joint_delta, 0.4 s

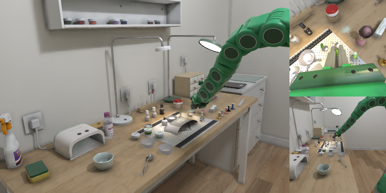R joints -6 16 -24 23 18 -4 -153, 812 316 82, 75 16 -64, 20 -98 -1, 10. Camera -438 663 511, 96 -5 -27, -6 -100 -4

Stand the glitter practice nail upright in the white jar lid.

R408494563509275490576498
